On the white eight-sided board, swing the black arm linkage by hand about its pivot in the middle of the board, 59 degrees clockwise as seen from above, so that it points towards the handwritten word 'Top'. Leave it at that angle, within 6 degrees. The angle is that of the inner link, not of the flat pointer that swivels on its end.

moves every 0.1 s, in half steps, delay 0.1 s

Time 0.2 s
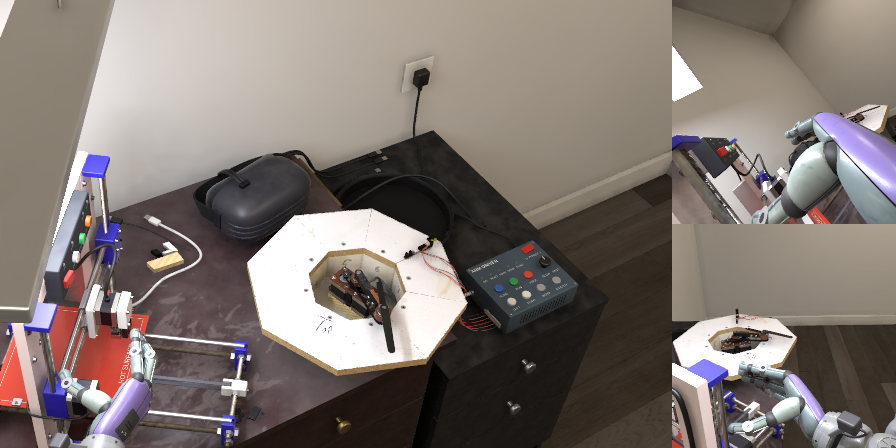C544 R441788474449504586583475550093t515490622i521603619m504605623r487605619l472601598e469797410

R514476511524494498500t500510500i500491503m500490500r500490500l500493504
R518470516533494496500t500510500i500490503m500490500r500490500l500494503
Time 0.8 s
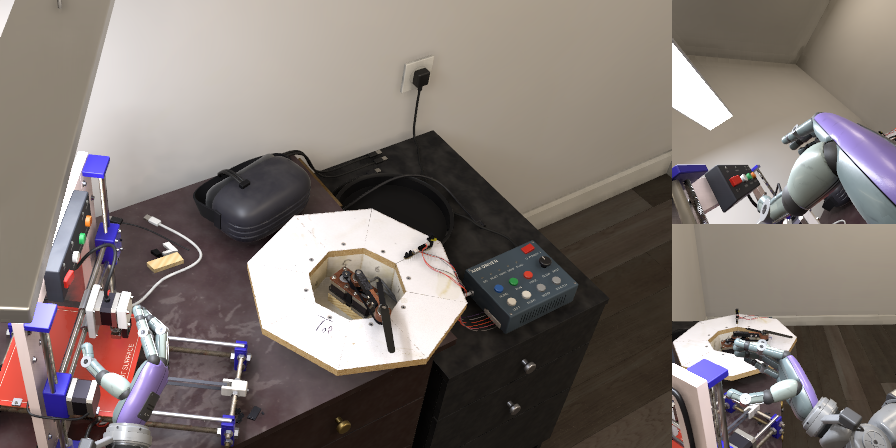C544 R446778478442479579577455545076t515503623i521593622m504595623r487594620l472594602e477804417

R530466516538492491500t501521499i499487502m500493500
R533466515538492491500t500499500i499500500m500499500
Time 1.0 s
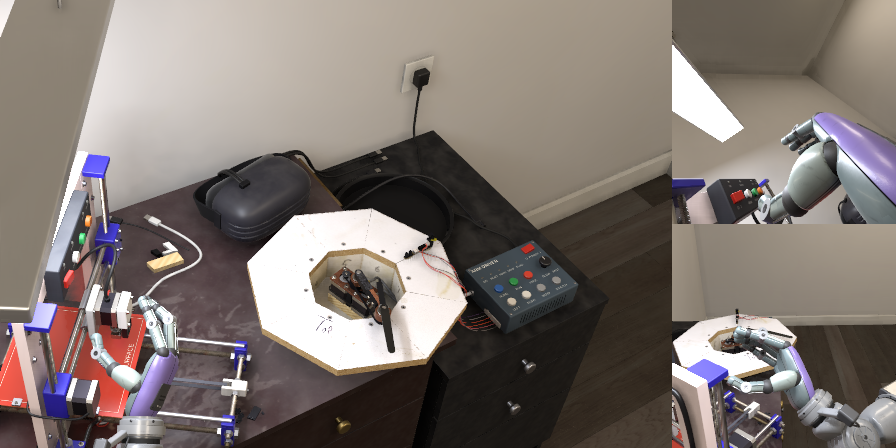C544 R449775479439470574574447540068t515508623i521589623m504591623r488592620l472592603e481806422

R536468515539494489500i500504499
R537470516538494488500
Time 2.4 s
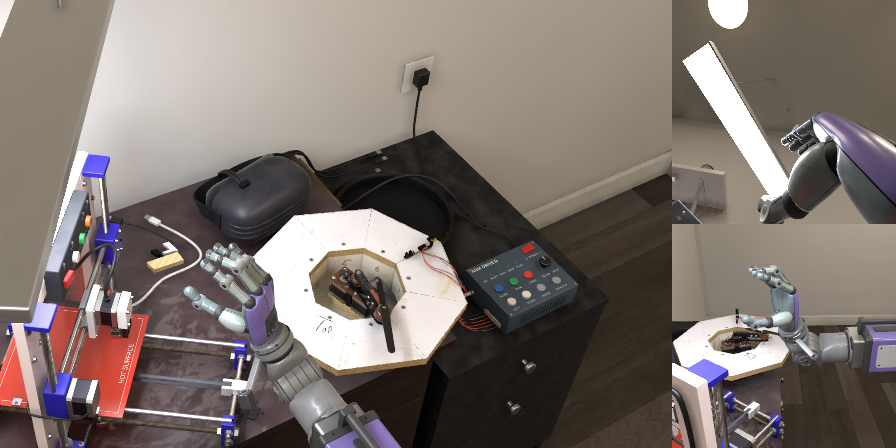C544 R476763491412466532529406482072t515504622i521591622m504591623r488592620l472592603e525805460

R544516524518500466500
R545522527517500464500
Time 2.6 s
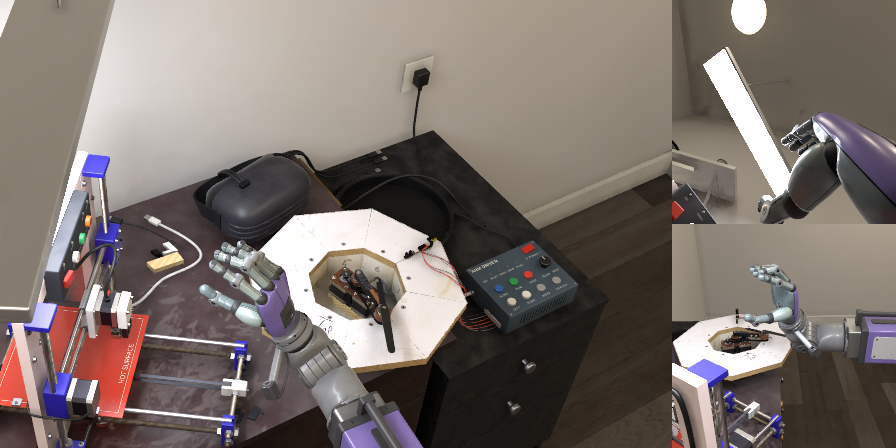C544 R480764493408475530518405475072t515504622i521591622m504591623r488592620l472592603e532803465

R545524527515502464500
R545528527513502463500
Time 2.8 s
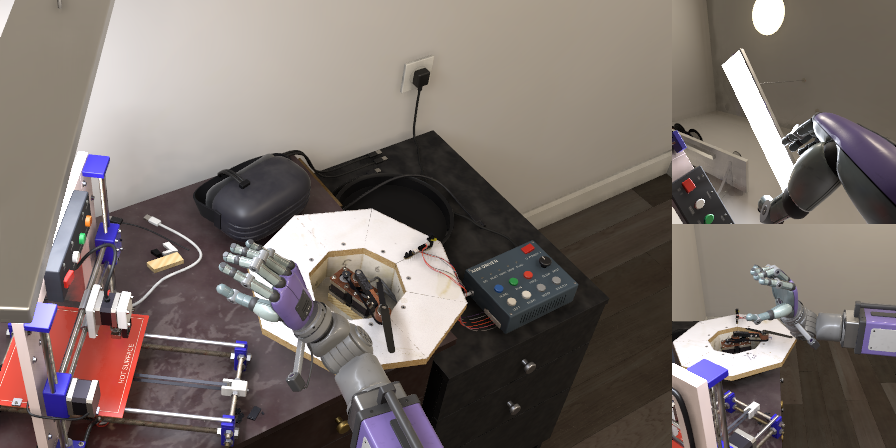C544 R485768496405486529505405468072t515504622i521591622m504591623r488592620l472592603e540801469

R546532528509502461500
R550534530507502462500
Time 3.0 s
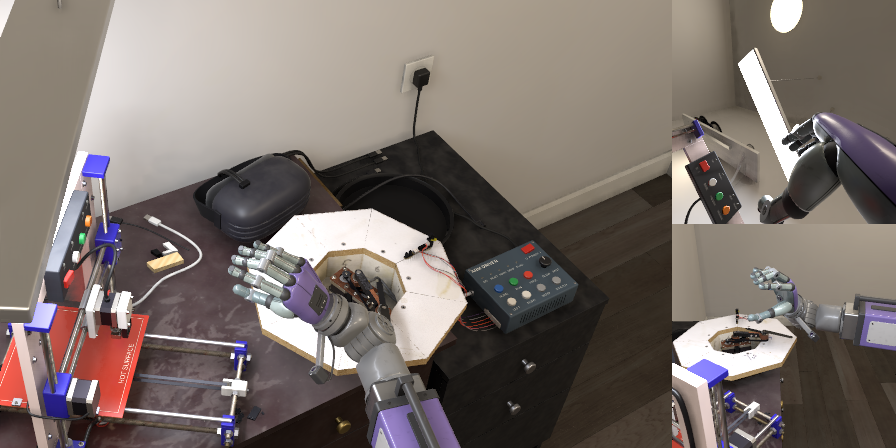C544 R489771499404498530491407464072t515504622i521591622m504591623r488592620l472592603e546799473

R550534530507504462500
R551536531505504461500
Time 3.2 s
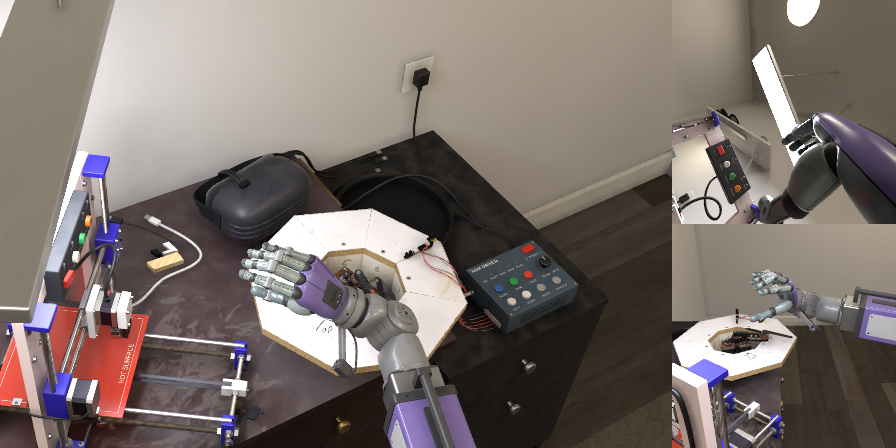C544 R494776502405510531478410462072t515504622i521591622m504591623r488592620l472592603e553796476

R552538529503504460500
R555540529500506461500
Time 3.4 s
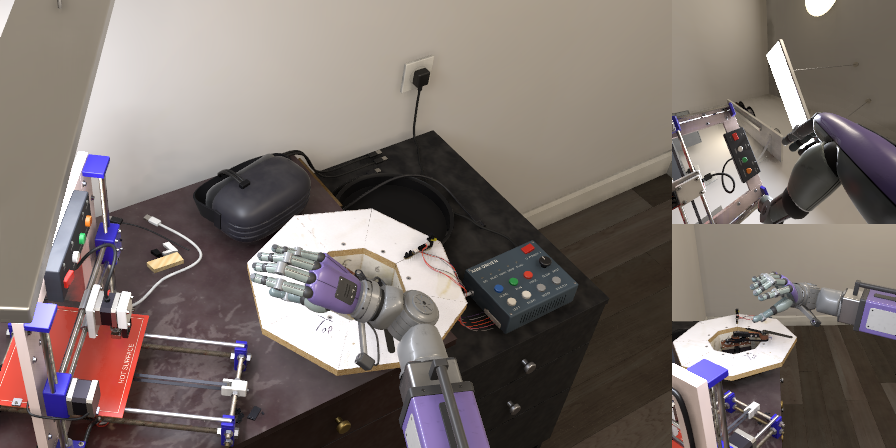C544 R500780505408523532465415461072t515504622i521591622m504591623r488592620l472592603e559794478

R557540530500508461500
R560538529499506460500
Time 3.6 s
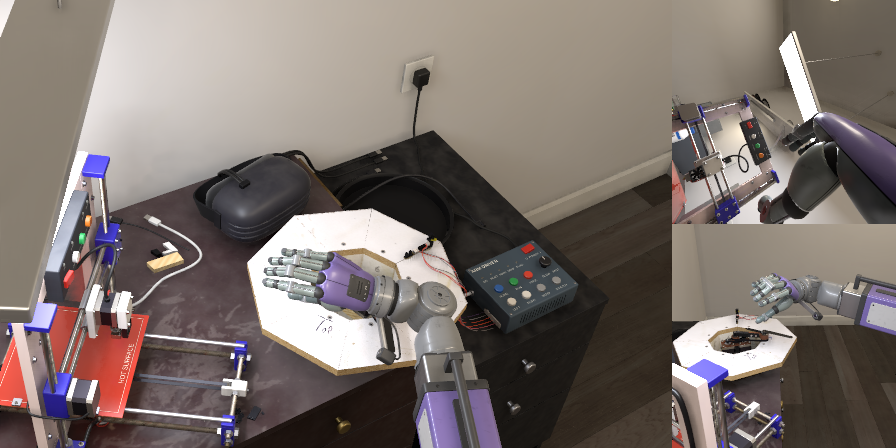C544 R506785509413536535452421462072t515504622i521591622m504591623r488592620l472592603e565791480

R560538529498506461500
R561538527498508461500
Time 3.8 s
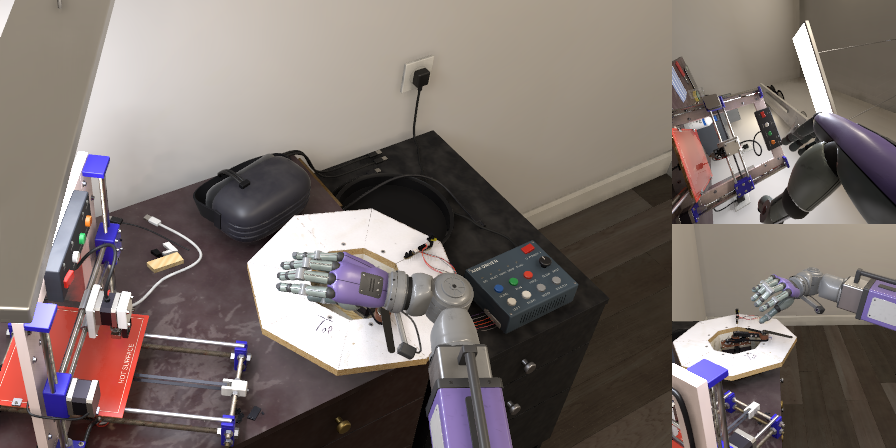C544 R513790512420548536440429463072t515504622i521591622m504591623r488592620l472592603e570788482

R561538527498508461500
R562536526496508460500
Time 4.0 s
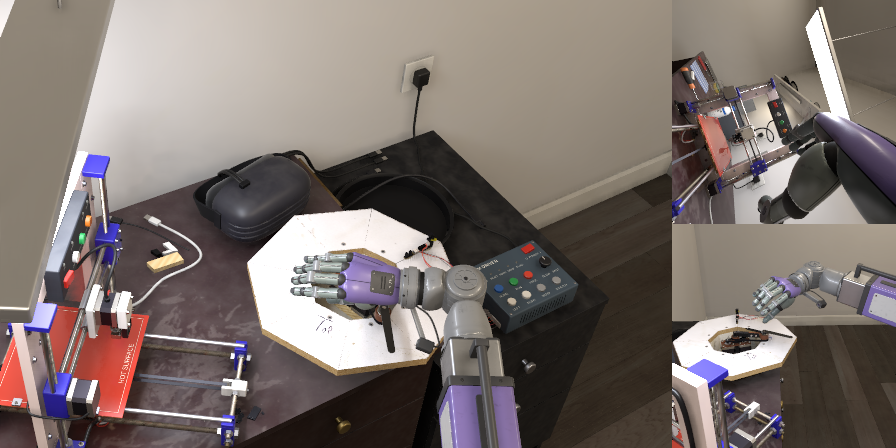C544 R519795515429559538430437466072t515504622i521591622m504591623r488592620l472592603e574786484

R562534526496508460500
R560532525496508460500
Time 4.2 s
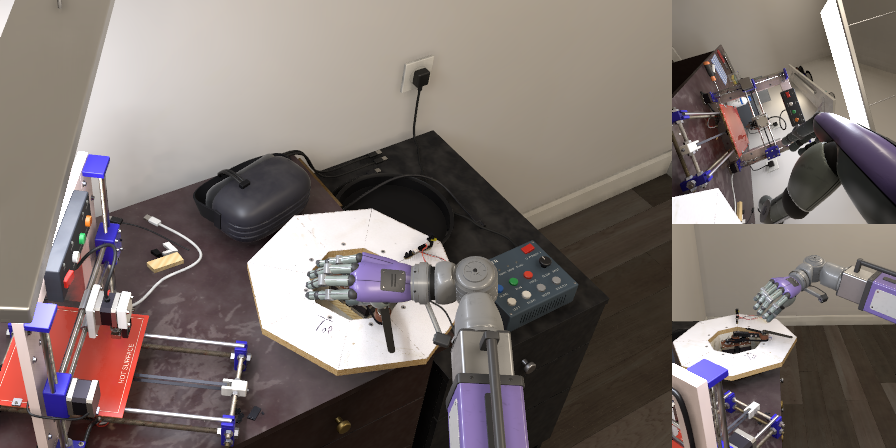C544 R526799518439569539421448469072t515504622i521591622m504591623r488592620l472592603e578783485

R558530523496508460500
R558528523498508461500
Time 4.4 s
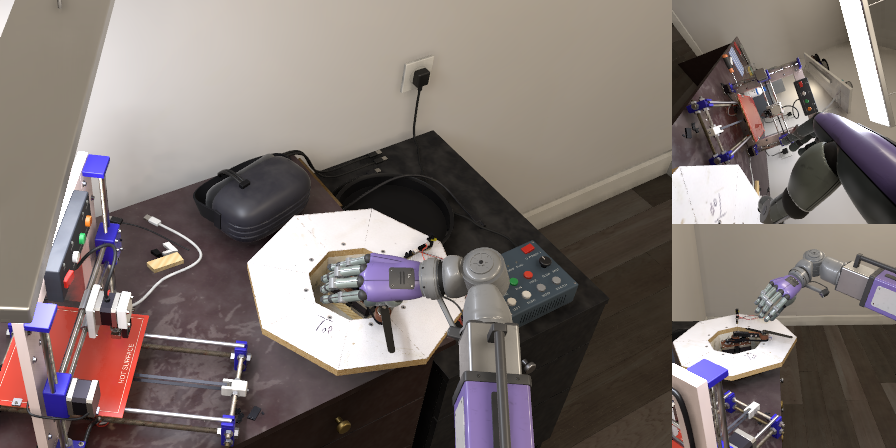C544 R533803521451577540413459472072t515504622i521591622m504591623r488592620l472592603e581780487

R557526522498506461500
R552522522499504460500
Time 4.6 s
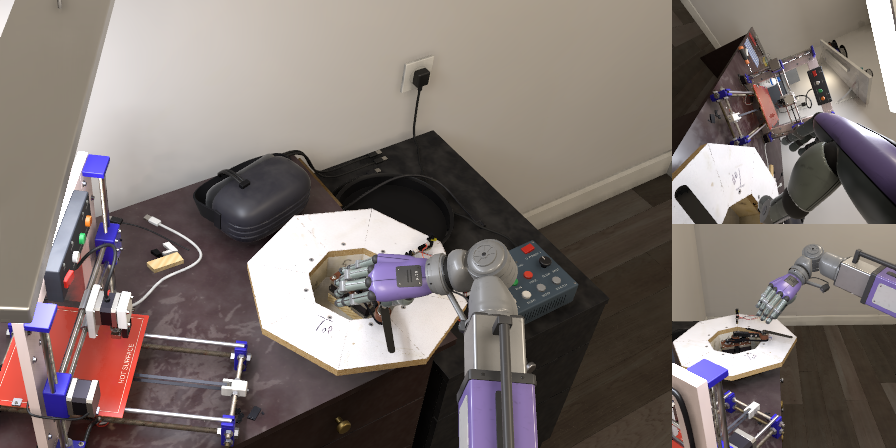C544 R540807523463584540408472474072t515504622i521591622m504591623r488592620l472592603e582777489

R543518521499504462500
R534514518501504468500
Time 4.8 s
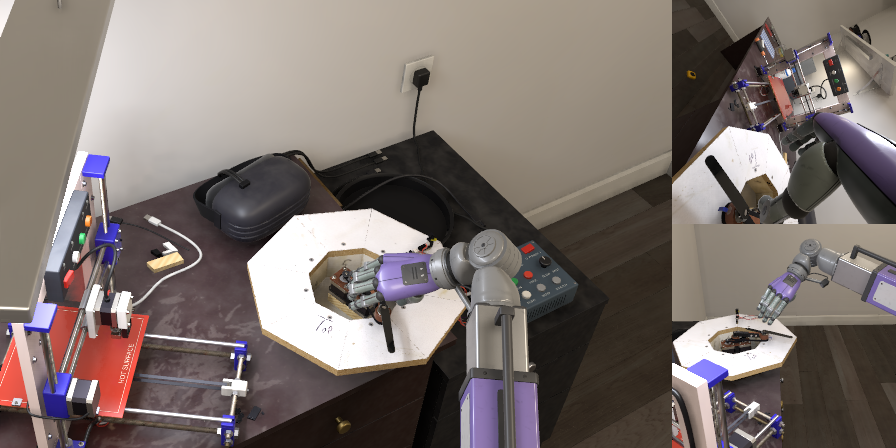C544 R545809526476588540404485475072t515504622i521591622m504591623r488592620l472592603e583774491

R525510513499502474500
R515506509500500481500
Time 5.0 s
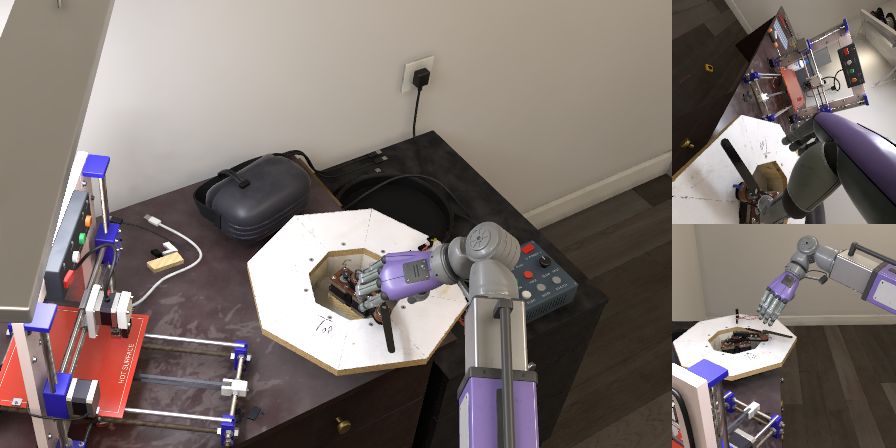C544 R549811528486590540403496477072t515504622i521591622m504591623r488592620l472592603e582772493

R508502507500500488500
R503500502
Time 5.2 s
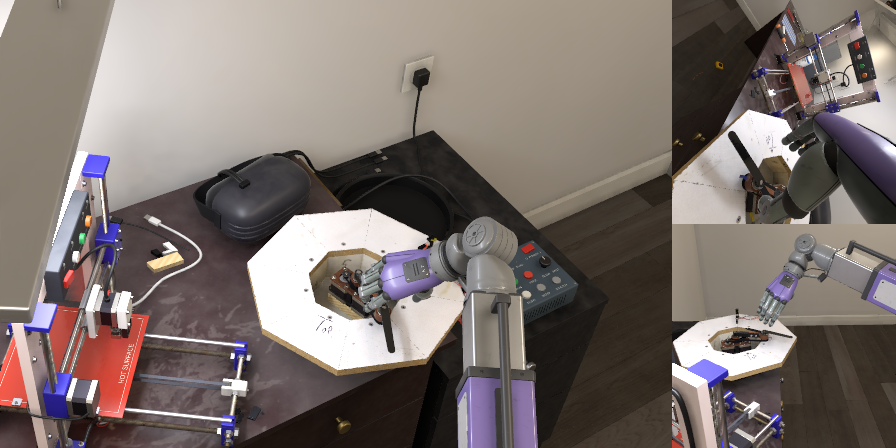C544 R551812529492591540403501477072t515504622i521591622m504591623r488592620l472592603e581771494

R503498499501500498500
hold
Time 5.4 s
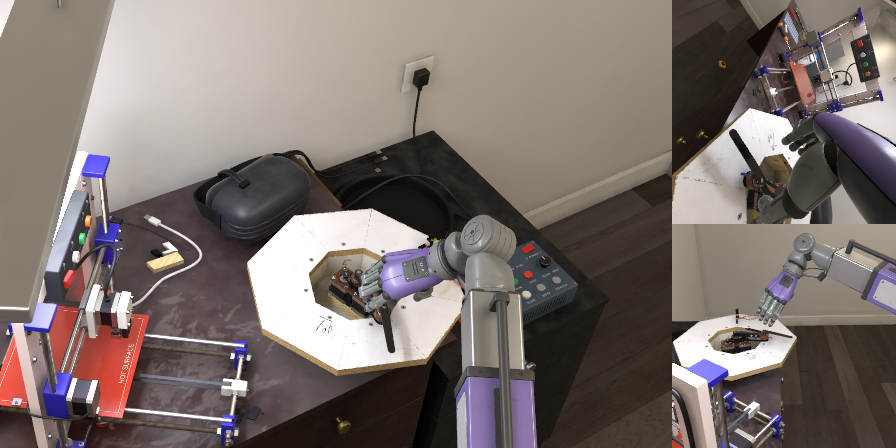C544 R551812529493591540403503477072t515504622i521591622m504591623r488592620l472592603e580770495

Ri500497500r500501500
R498510503t500503500i500493501m500496500r500497500l500497501
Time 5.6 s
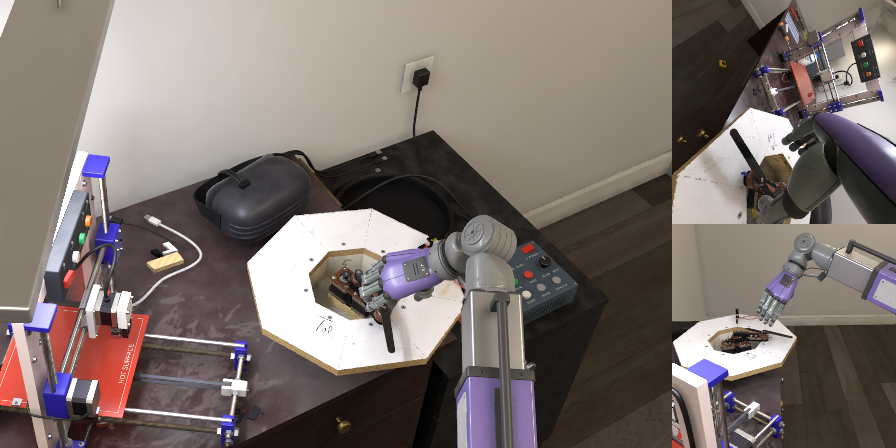C544 R551812529493591541403503477072t515504622i521591622m504591623r488592620l472592603e580770494

R498528511t500506500i500492500m500493500r500494500l500494502
R499546518t500509500i500493500m500490500r500490500l500491503
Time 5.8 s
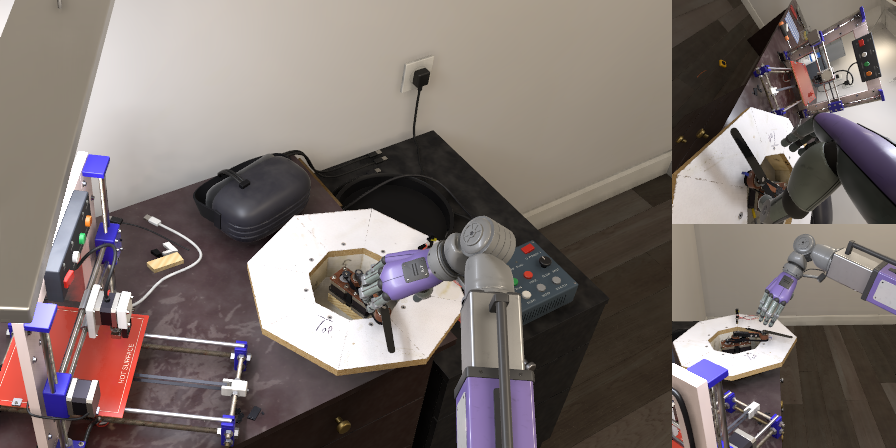C544 R551813530493591541403503477067t515505622i521586623m504589623r488591620l472590604e580771495

R497556524t500510500m500495500r500490500l501492502
R496558526i500496500m500495500r500496500l500498500
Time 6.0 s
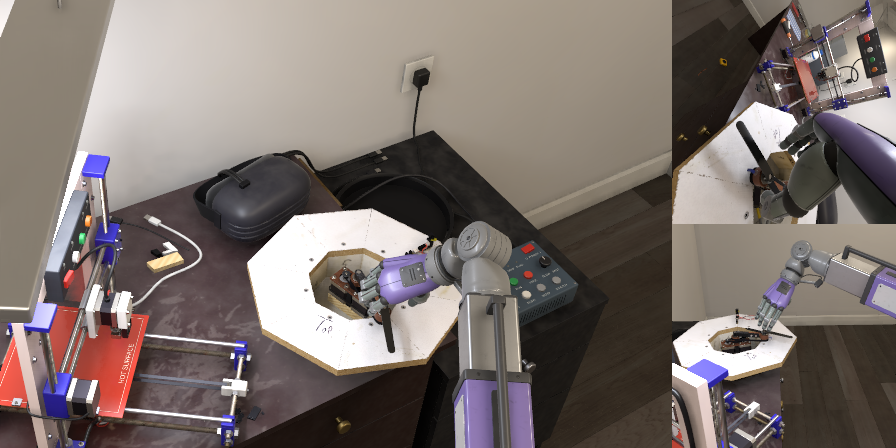C544 R551819532493591540403503477057t515511622i521582623m504583623r488585620l472584606e580775496

R497550521t500499500i500496500m500499500r500496500l500498500
R498538515t501509499i500489500m500495499
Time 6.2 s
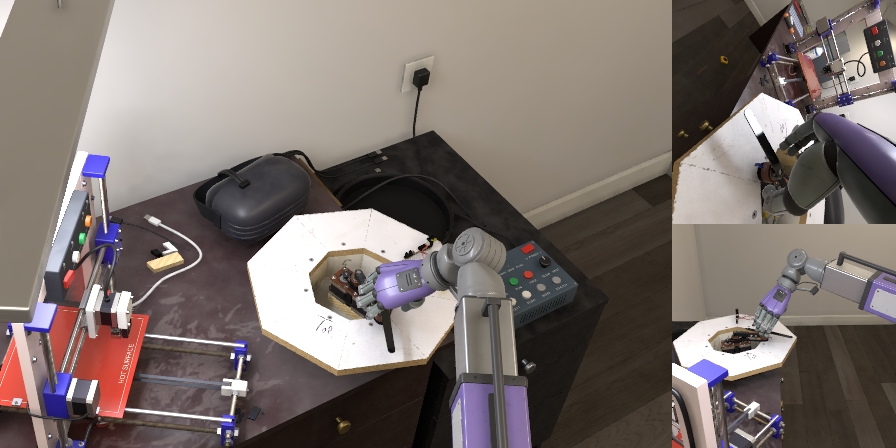C544 R550825535493591540403503477050t515516622i521580623m504581623r488581620l472582606e580780499

R498526511t500497500i500499500m500498500l500501500
R500514504t499500500l500499501
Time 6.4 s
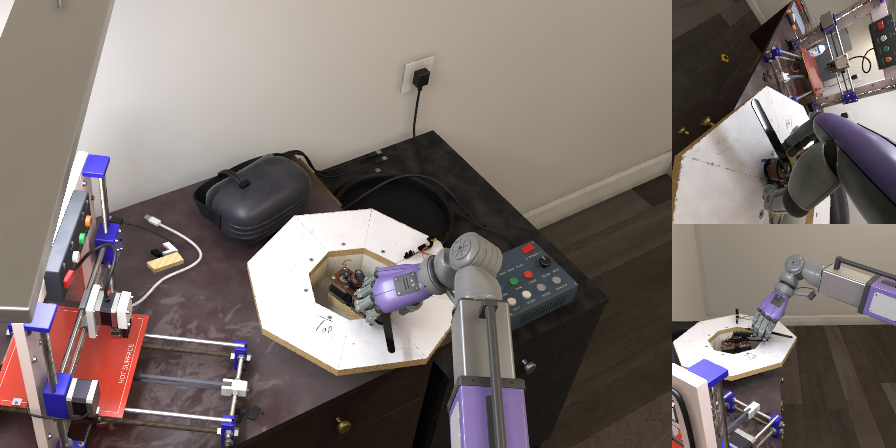C544 R550829536493591540403503477044t516518622i521574623m504579623r488579620l472581606e579784501

Rt500503500i500501500m500498500
Rt501515497i500493499m500495499
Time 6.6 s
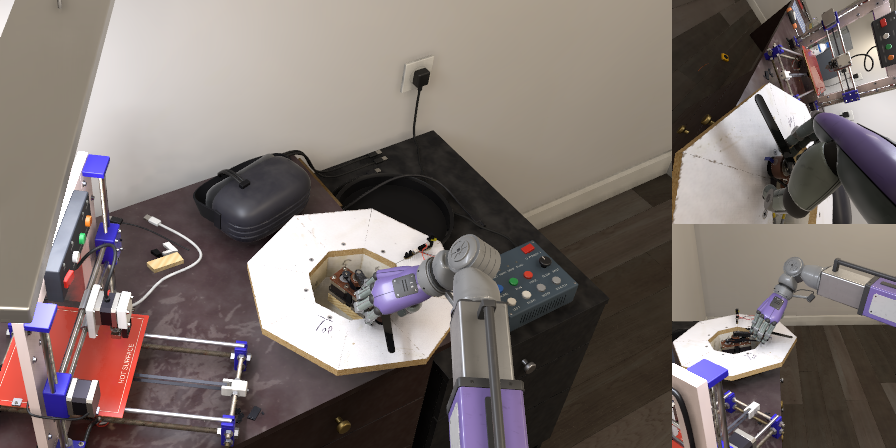C544 R550830537493591540403503477048t515516622i521577623m504579623r488579620l472582606e579786502

R500498500t500500501i500502500m500501500l500502500
Rt499495500m500502500l501500500
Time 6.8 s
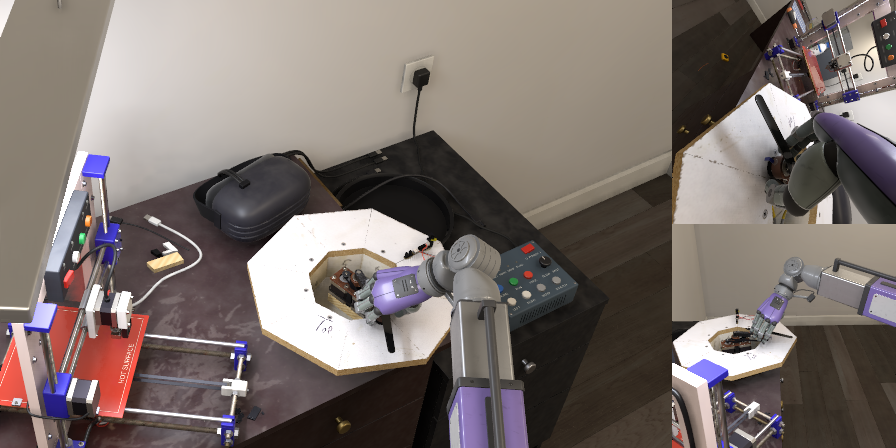C544 R550830537493591540403503477035t516524621i521573622m504576622r488579620l472581607e579786502

Rt499492501l500499500
Ri500502500
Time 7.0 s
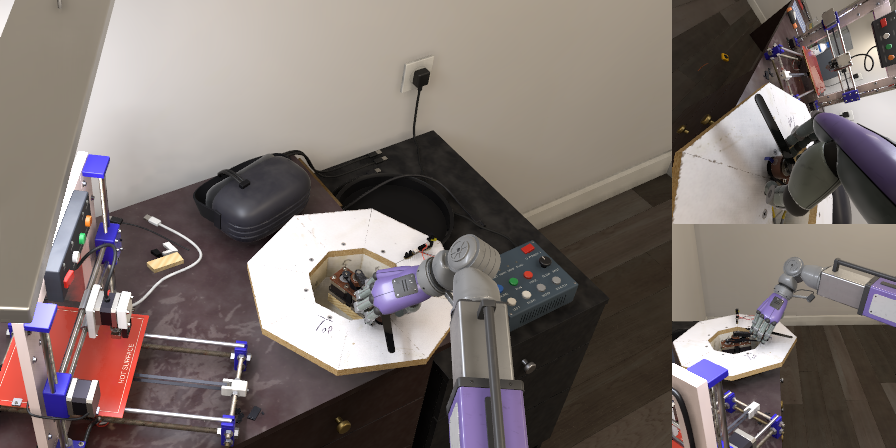C544 R550830537493591540403503477045t515518622i521578623m504578623r488579620l472582606e579786502

R501498498
hold
hold
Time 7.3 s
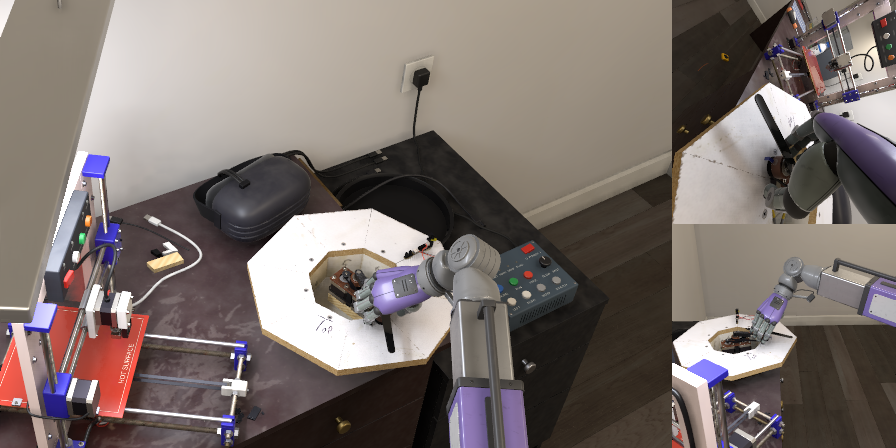C544 R550830537493591540403503477047t515517622i521579623m504579623r488579620l472580607e579786502

Rr500499500l500496501
Rt500503500i500496500m500497500r500496500l500488501
R501498498t500507500i500493500m500493500r500492500
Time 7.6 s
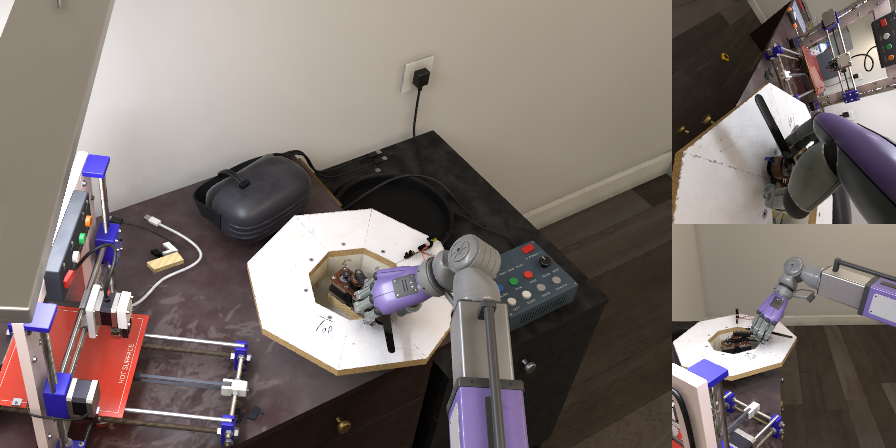C544 R550830537493591541403503477047t515517622i521579623m504579623r488579620l472579607e579786502

Rt500510500i500490500m500490500r500490500
Rt500501500i500497500m500499500r500496500l501502500
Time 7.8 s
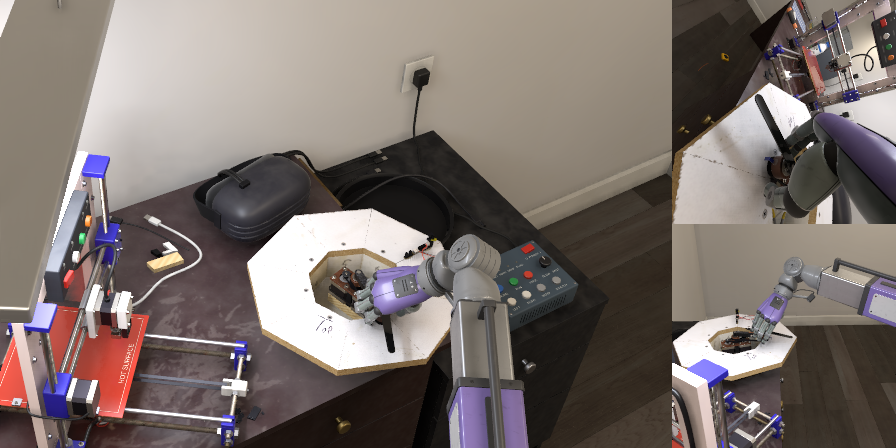C544 R550830537493591540403503477041t515519622i521575623m504576623r488575620l472570608e579786502

Rt501504499i500498500m500499500r500496500l500501500
Rt500499500m500499500r500497500l500499500
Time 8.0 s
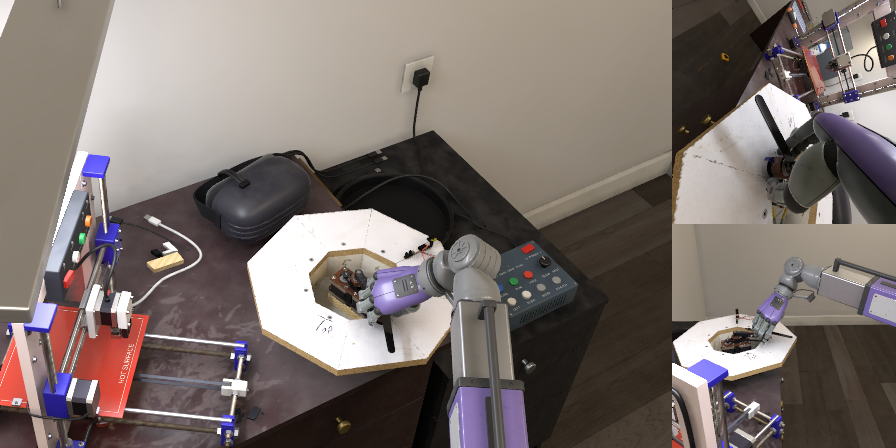C544 R550830537493591540403503477031t515524622i521570623m504571623r488570620l472569608e579786502

Rt500503500i500496500m500496500
Rt500503501m500496500
